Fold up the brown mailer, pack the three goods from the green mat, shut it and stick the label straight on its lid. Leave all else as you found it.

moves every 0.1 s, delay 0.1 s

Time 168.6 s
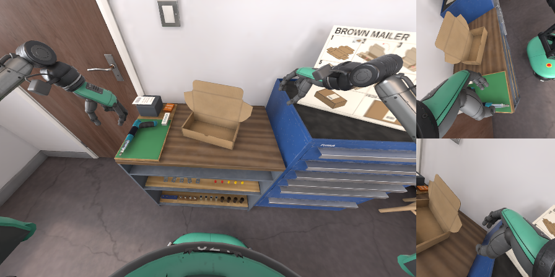C550 R570571363481594527483469594050t515515624i524579626m507580625r490540566l478539559e616566255 L412583340474596492410472467050t515485625i523421625m506420625r490460566l479460559e381552262 E503545

L499497495498507500500e502503503
L499498497499504500500
L500499500500502500500
L500499500
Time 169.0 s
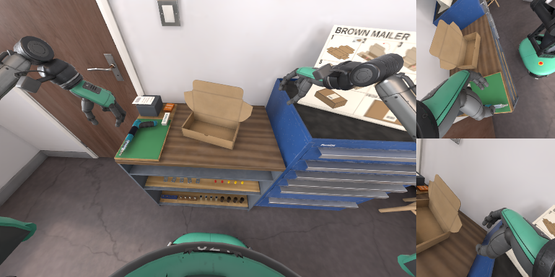C550 R570571362481594527483469594050t515515624i524579626m507580625r490540566l478539559e616566255 L411582339473596493407472474050t515485625i523421625m506420625r490460566l479460559e381552263 E503545

hold
hold
hold
B501506496
B503516487
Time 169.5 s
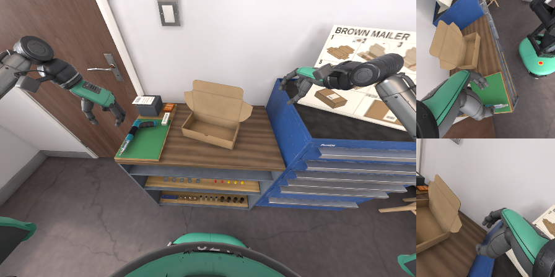C550 R570571363480594527483469594050t515515624i524579626m507580625r490540566l478539559e615566255 L411582339473596493408472474050t515485625i523421625m506420625r490460566l479460559e381552263 E503545

B505529477
B507540468
B509549462
B511554457
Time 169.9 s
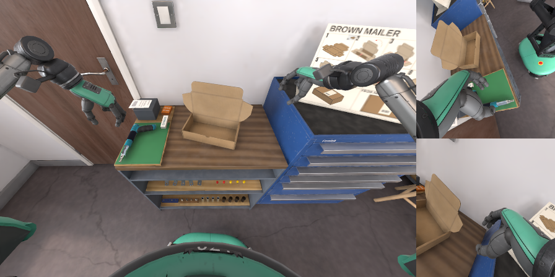C550 R570571363480594527483469594050t515515624i524579626m507580625r490540566l478539559e616566255 L411582339473596493408472474050t515485625i523421625m506420625r490460566l479460559e381552263 E503545

B512558454
B512558453
B512556455
B510550459
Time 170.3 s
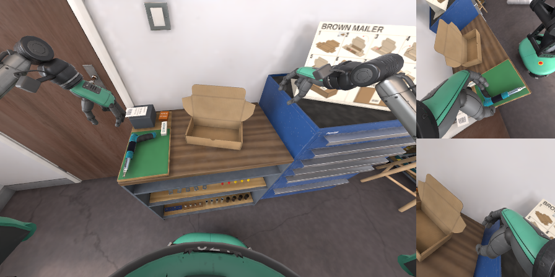C550 R570571362481594527483469594050t515515624i524579626m507580625r490540566l478539559e616566255 L411582339473596493407472474050t515485625i523421625m506420625r490460566l479460559e382552263 E503545

B508543465
B506533473
B504522482
B502510492
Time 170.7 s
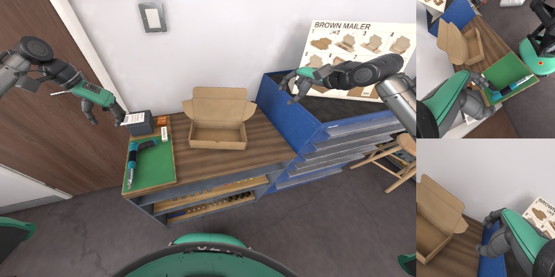C550 R570571362481594527483469594050t515515624i524579626m507580625r490540566l478539559e617566255 L412583339473596493407472474050t515485625i523421625m506420625r490460566l479460559e383552263 E503545

hold
hold
hold
hold
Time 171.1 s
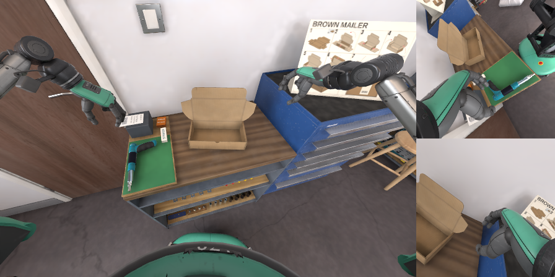C550 R570571363480594527483469594050t515515624i524579626m507580625r490540566l478539559e615566255 L411582339473596493408472474050t515485625i523421625m506420625r490460566l479460559e381552263 E503545

hold
hold
hold
hold
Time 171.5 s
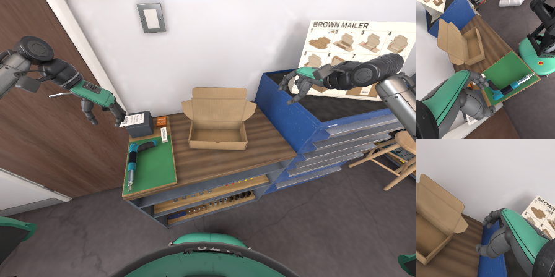C550 R570571362481594527483469594050t515515624i524579626m507580625r490540566l478539559e616566255 L411582339473596493407472474050t515485625i523421625m506420625r490460566l479460559e382552263 E503545

R501501500 L501501500
R500506500e499508501 L500506500e501509501
R499514500e499516502 L499514500e501518502
R499522501499500500500e500523502 L500521500499500500500e500524502
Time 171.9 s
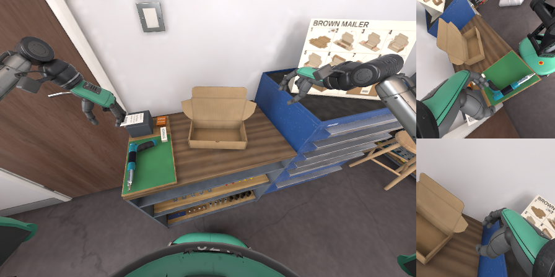C550 R570572362481594527483469594050t515515624i524579626m507580625r490540566l478539559e616567255 L411583339473596493408472474050t515485625i523421625m506420625r490460566l479460559e382553263 E503545

R500525501e501525502 L500524501e500526502
R500527501e501526501 L500527501e499527501
R500524500e502524501 L500524500e499525501
R500520499e502522502 L500520499e498522501
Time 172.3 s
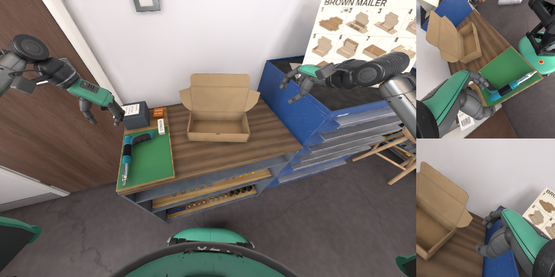C552 R570573358481594526483470594050t515515624i524579626m507580625r490540566l478539559e616567251 L411584335473596492408472475050t515485625i523421625m506420625r490460566l479460559e381554259 E503545

R500519499e502522502 L500519499e498521501
R500520500e502522502 L500520500e498521502
R500520501e502522503 L500520501e498521502
R500520500e502522503 L500520500e498521502
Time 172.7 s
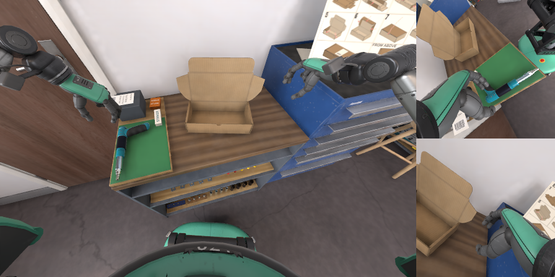C555 R569571354481594527483470594050t515515624i524579626m507580625r490540566l478539559e617566248 L411582331473596492408472475050t515485625i523421625m506420625r490460566l479460559e380553255 E503545

R500519500e503522503 L500518500e498521502
R500519499e503522503 L500519499e497521502
R500519499e503523503 L500520499e497522501
R500518499e503523503 L500519499e497521501
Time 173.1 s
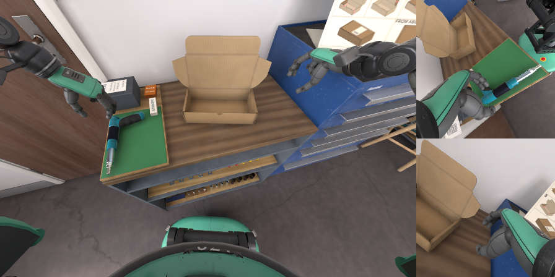C558 R569568349481594527483470594050t515515624i524579626m507580625r490540566l478539559e618565244 L411580325473596492408472475050t515485625i523421625m506420625r490460566l479460559e378551250 E503545

R500513500e503521505 L499514500e497520502
R500506499e503516505 L500507499e498516502
R500500499501500500500 L500500499501500500500e499507501
hold
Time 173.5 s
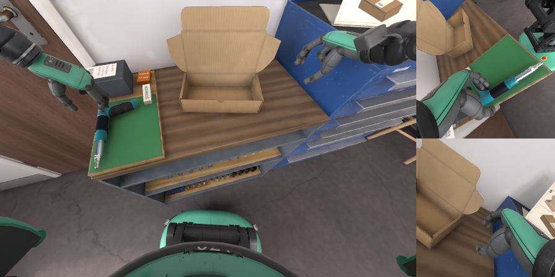C560 R569563344481594527483470594050t515515624i524579626m507580625r490540566l478539559e619562241 L410574321473596493408472474050t515485625i523421625m506420625r490460566l479460559e377548246 E503545

R500499499
hold
hold
E503499
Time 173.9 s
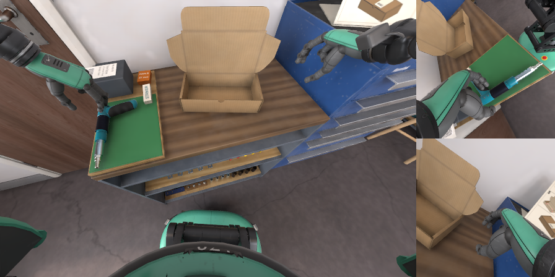C560 R569563345481594527483469594050t515515624i524579626m507580625r490540566l478539559e618563241 L410575321473596493408472474050t515485625i523421625m506420625r490460566l479460559e377548247 E503545

E517494
E533488
E539485
hold
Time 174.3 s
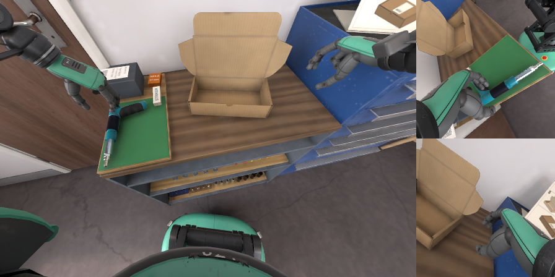C557 R580564337484594529492469595050t515515624i524579626m507580625r490540566l478539559e619563229 L420575329472596496405472484050t515485625i523421625m506420625r490460566l479460559e380549259 E509543

hold
hold
hold
hold
hold
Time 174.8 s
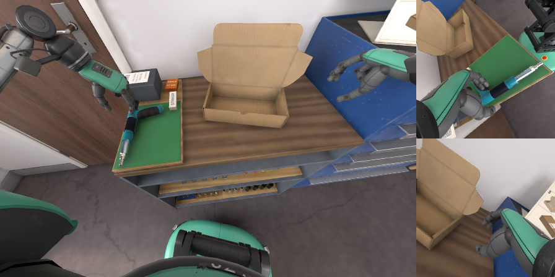C556 R585564333485594530497469595050t515515624i524579626m507580625r490540566l478539559e619564223 L425576333472596497405472488050t515485625i523421625m506420625r490460566l479460559e381550264 E512542

hold
L503512499
L505525497499500500500
L504529497
L503525498
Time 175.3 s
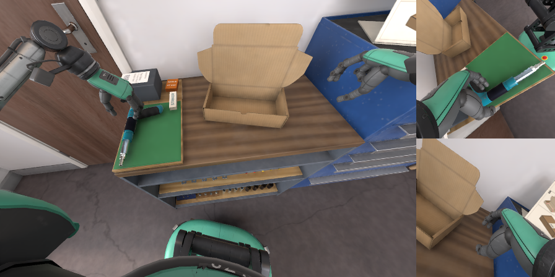C556 R585564333485594530497469595050t515515624i524579626m507580625r490540566l478539559e619564223 L426584332472596496405472489050t515485625i523421625m506420625r490460566l479460559e381551263 E512542

L502521499500499500500
L500517499
L500510500
hold
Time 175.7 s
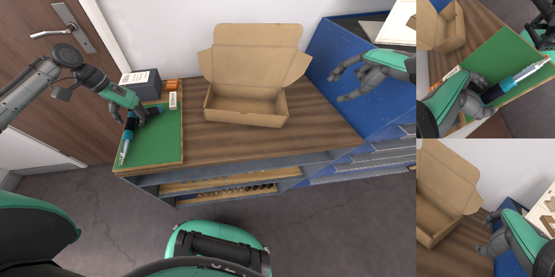C556 R585564333485594530497469595050t515515624i524579626m507580625r490540566l478539559e619564223 L427591332472596496405472488049t515485625i523421625m506421625r490460566l479460559e381553261 E512542

hold
Li501499501
Lt500495500i500502501m500502501
Lt500493500i500504501m500504501
Li500505500m500505500
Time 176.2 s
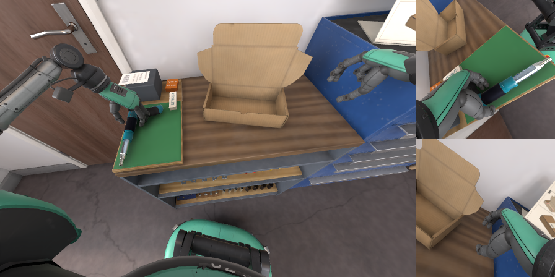C556 R585565333485594530497469595050t515515624i524579626m507580625r490540566l478539559e619564223 L427591332473596496405472488043t515481625i524423626m506423626r490460566l479460559e381553261 E512542

L498503500t500495500i500506500m500506500
Lt500495500i500506500m500506500
Li500505500m500505500
Lt500495500i500505500m500506500
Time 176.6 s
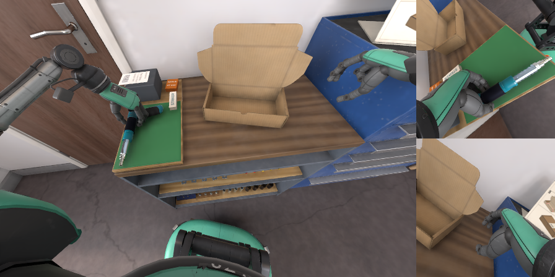C556 R585564333485594530497469595050t515515624i524579626m507580625r490540566l478539559e619564223 L427591332472596496405472488031t515476625i524431626m506430626r490460566l479460559e381553261 E512542

Lt500501500i500501500m500506500
Lt500493498i500503499m500503498
Lt502477493i499510497m500509496r500500498l500500499
Lt504463486i498516495m500514493r500500497l500500497
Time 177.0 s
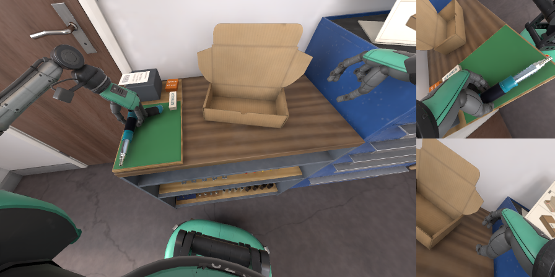C556 R585564333485594530497469595050t515515624i524579626m507580625r490540566l478539559e619564223 L427591332472596496405472488027t515475624i524433625m506433625r490460565l479460559e381553261 E512542

Lt504461483i498519494m499518492r500500497
Lr500500497l501500498
Lt504463484r500500497l501499498
Li497520493r500500497l501499498
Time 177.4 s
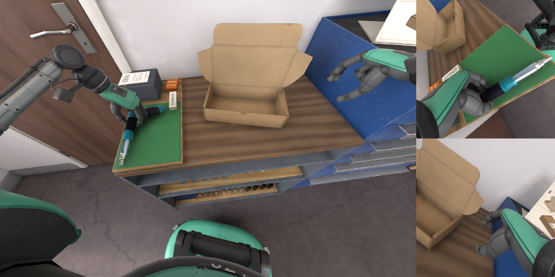C556 R585564333485594530497469595050t515515624i524579626m507580625r490540566l478539559e619564223 L427591332472596496405472488025t515473624i524433625m506433625r490460562l479460556e381553261 E512542

Lr500500497l500500498
Lr500500497l500500498
hold
Lr500499498l500499498
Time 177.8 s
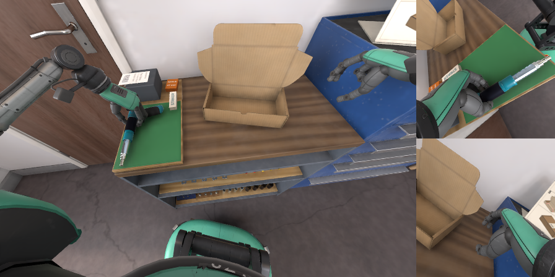C556 R585564333485594530497469595050t515515624i524579626m507580625r490540566l478539559e619564223 L427591332472596496405472488025t515473624i523433625m506433625r490460558l479460553e381553261 E512542

hold
L500494500
L500487500r499499499l500499499
L502478498
L504472494
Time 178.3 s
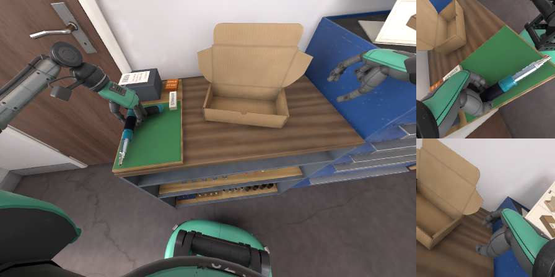C556 R585564332485594530497469595050t515515624i524579626m507580625r490540566l478539559e619564223 L427589332472596496405472488025t515473624i523433625m506433625r490459557l478459551e381552261 E512542

L506470492r500498499
L506473491
L504484494
hold
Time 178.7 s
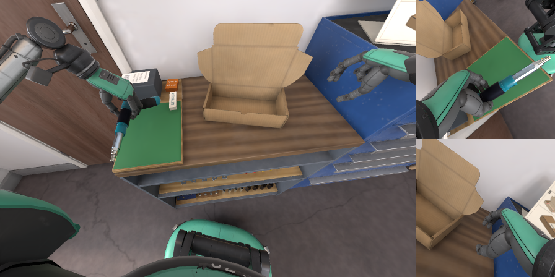C556 R585564333485594530497469595050t515515624i524579626m507580625r490540566l478539559e619564223 L429577329472596496405471488025t515473624i523433625m506433625r490457556l478458551e380549262 E512542

L500499500
hold
L503498500500499500500
L520494504500493500500
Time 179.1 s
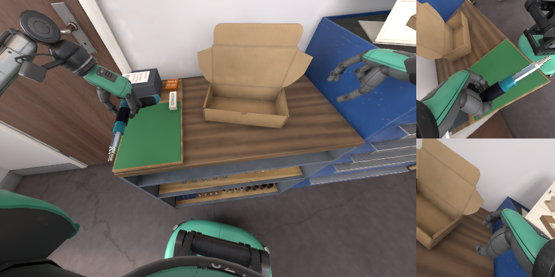C556 R585564332485594530497469595050t515515624i524579626m507580625r490540566l478539559e619564223 L429577328472596496405471488025t515473624i523433625m506433625r490457556l478458551e380549263 E512542

L538491509500486500500
L546490510500483500500
L545490510501483500500
L543491509501482500500
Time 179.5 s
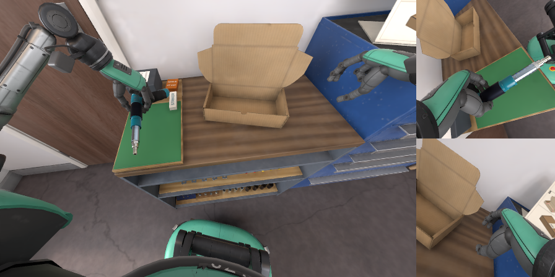C556 R585565332485594530497469595050t515515624i524579626m507580625r490540566l478539559e619564223 L445574332473596490410471469025t515473624i523432625m506433625r490457556l478458551e390556274 E512542

L541491508500482500500
L540492507500482499500
L539493507501482499500
L537495507501483500500e520496520
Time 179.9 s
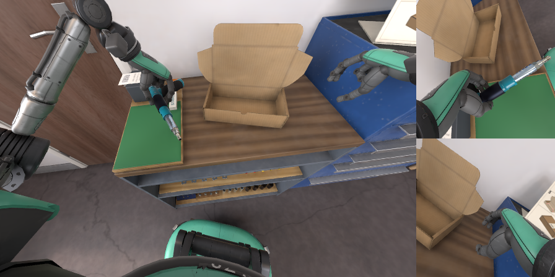C556 R585564333485594530497469595050t515515624i524579626m507580625r490540566l478539559e619564223 L460571335476596484419471449025t515473624i523432625m506433625r490457556l478458551e398559283 E512542

L535495507501483500500e519492519
L533496506500482500500e522496517
L532497504500482500500e521495516
L530498504501482500500e517492514
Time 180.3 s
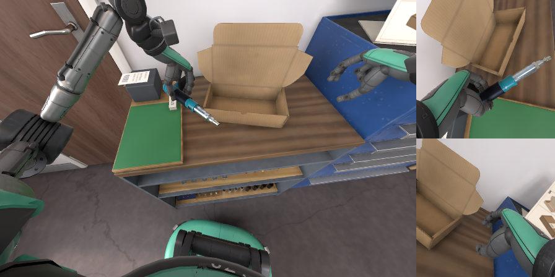C556 R585564333485594530497469595050t515515624i524579626m507580625r490540566l478539559e619564223 L478569338481596477438471427025t515473624i523432625m506433625r490457556l478458551e410556293 E512542

L528498503501482500500e518493513
L526498502501483499500e518493511
L524499502500483499500e516491510
L522500502500482500500e517492510
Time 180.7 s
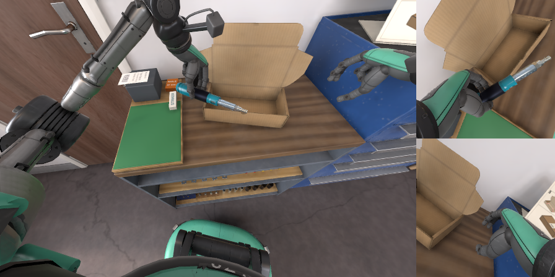C556 R585564332485594530497469595050t515515624i524579626m507580625r490540566l478539559e619564223 L490569340488596474459471413025t515473624i523432625m506433625r490457556l478458551e418553298 E512542

L522501501501482500500e517492510
L523501502501482500500e517489509
L524501502500483500500e518486509
L526502503500486500500e521486509
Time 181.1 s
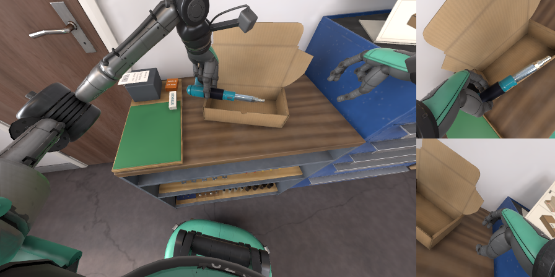C556 R585564332485594530497469595050t515515624i524579626m507580625r490540566l478539559e619564223 L500570340495596471484471406025t515473624i523432625m506433625r490457556l478458551e426548303 E512542

L529504505501489500500e526492508
L532504507501493500500
L531506507
L520504504
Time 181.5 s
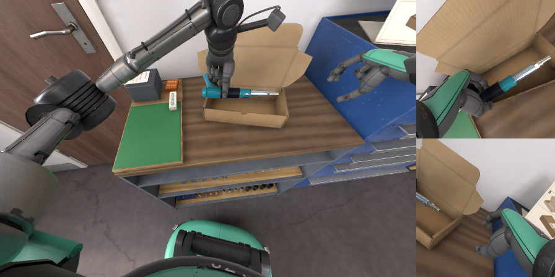C556 R585565333485594530497469595050t515515624i524579626m507580625r490540566l478539559e619564223 L513572343499596471497471404025t515473624i523432625m506433625r490457556l478458551e438546306 E512542

hold
hold
hold
hold
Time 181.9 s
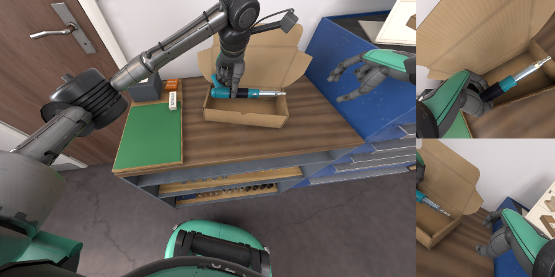C556 R585565333485594530497469595050t515515624i524579626m507580625r490540566l478539559e619564223 L516573344499596471497471404025t515473624i523432625m506433625r490457556l478458551e439546306 E512542

hold
L501506499
L502513497
L502520497
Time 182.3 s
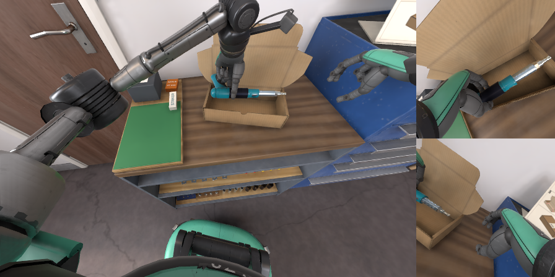C556 R585565333485594530497469595050t515515624i524579626m507580625r490540566l478539559e619564223 L517575344499596471497471404025t515473624i523432625m506433625r490457556l478458551e439548306 E512542

L501523499
L500526499
L500526499
L500522499
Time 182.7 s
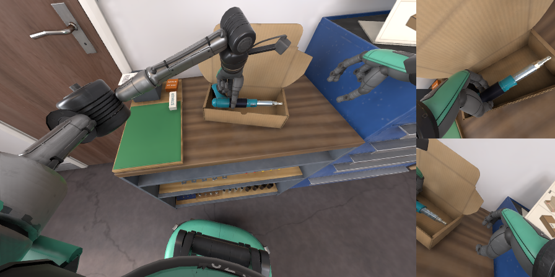C556 R585565333485594530497469595050t515515624i524579626m507580625r490540566l478539559e619564223 L517586343499596471497471404025t515473624i523432625m506433625r490457556l478458551e438553304 E512542

L500517500
L500514500e497503499
L500510500
L499505500
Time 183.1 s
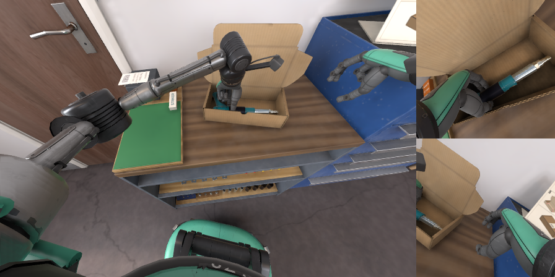C556 R585564332485594530497469595050t515515624i524579626m507580625r490540566l478539559e619564223 L517594343499596471497471404025t515473624i523432625m506433625r490457556l478458551e437555303 E512542

hold
hold
hold
L500500501t503472490i498516496m500514495
L500500502t501490498i499505499m500505499
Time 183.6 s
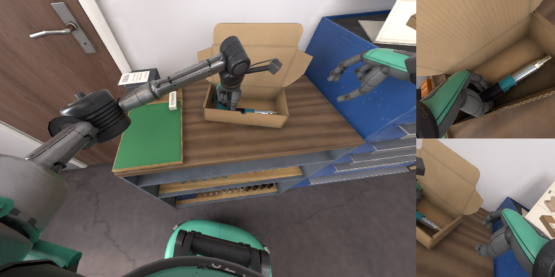C556 R585564332485594530497469595050t515515624i524579626m507580625r490540566l478539559e619564223 L517594343499596471497471404025t515473624i523433625m506433625r490457556l478458551e437555303 E512542

Lt500501500i500499500m500499500
Li500498500m500498500
Lt500500499i500497500m500498500
Lt500500499i500496500m500497500
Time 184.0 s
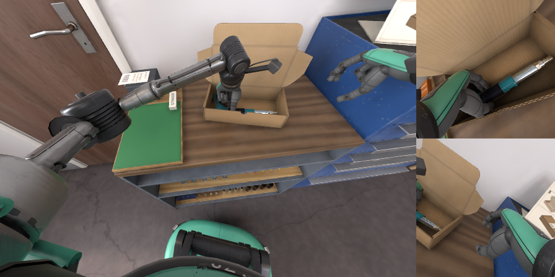C556 R585564332485594530497469595050t515515624i524579626m507580625r490540566l478539559e619564223 L517594344499596471497471404030t514476624i523432625m506431625r490457556l478458551e437555303 E512542

Lt500501500i500495501m500497500
Lm500497500
L500497500t501506500i501492501m500494500r500501501l500501501
L501484503t501512500i501484500m500488500r500501502
L502470506t501519499i501478499m500486500r500502506l501502505
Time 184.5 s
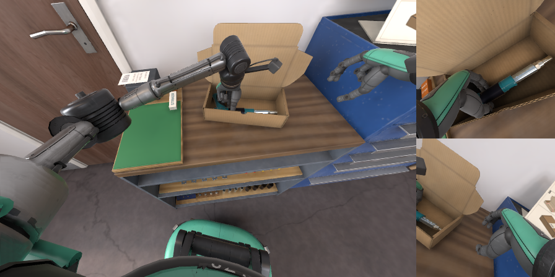C556 R585564332485594530497469595050t515515624i524579626m507580625r490540566l478539559e619564223 L517593344499596471497471404038t515478624i523426626m506426625r490457556l478459551e438554304 E512542

L502462507t500520499i500483499m500485500r500501504l500501503
L500463506500501500500t500516500i500486500m500485500r500501506l501501506
L497473504501507499500i500494500m500491500r500501505
L493484503503513499500i500499501l501501504
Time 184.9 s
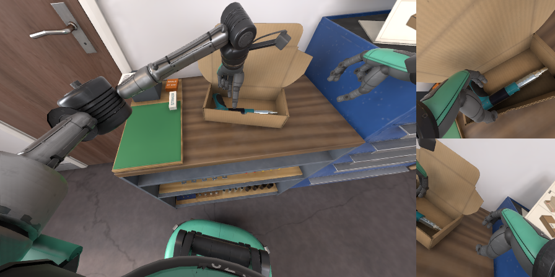C556 R585564332485594530497469595050t515515624i524579626m507580625r490540566l478539559e619564223 L517578347499596471495471404081t515501624i524404625m506406625r490459563l479460557e440548306 E512542

L486490502504517499500t499500500
L480492502504518498500t500499500i500501500r500500501e472497496
L473494503503518498500
L469495503503518498500
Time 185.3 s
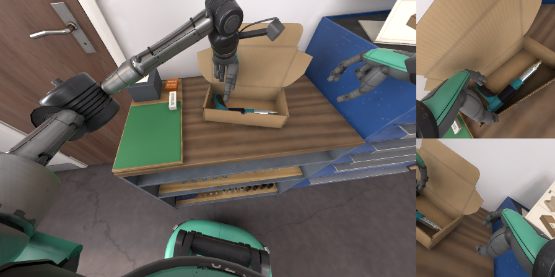C556 R585565333485594530497469595050t515515624i524579626m507580625r490540566l478539559e619564223 L510574348495597478471477407083t515502624i524405625m506405625r490460566l479461559e429547304 E512542

L465497503503517498500
L463497504503517498500
L462497505503518498500
L462498505503518498500
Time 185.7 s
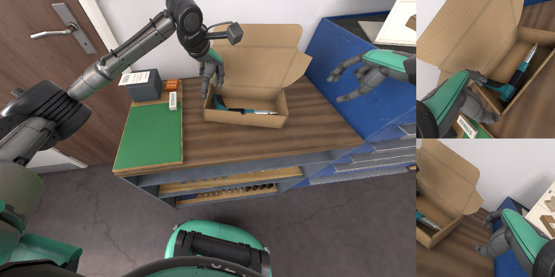C556 R585565333485594530497469595050t515515624i524579626m507580625r490540566l478539559e619564223 L495573350492598485447483417082t515502624i524404625m506405625r490460566l479461560e413548298 E512542

L462499509503517498500
L461499515504517498500
L460500524503516499500
L461500532503515499500
